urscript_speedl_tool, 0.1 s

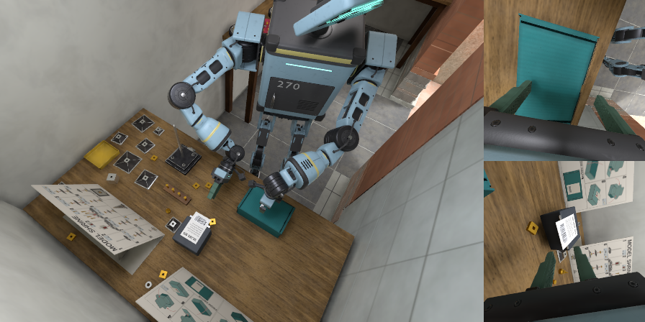R -71 988 399, -44 47 -77, -23 -88 -41, 33. L 173 988 389, 5 99 13, 53 -14 84, 110. Base. Camera 1116, 5 86 50, 100 -6 0

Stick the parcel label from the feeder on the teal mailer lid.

speedl(in_tool([0.006, -0.027, 0.087, -0.28, 0.07, -0.05]), a=5) # right
rq_move(178) # right
speedl(in_tool([0.000, 0.000, 0.000, 0.00, 0.00, 0.00]), a=5) # left
rq_move(1) # left
set_base([0.000, 0.000, 0.00])
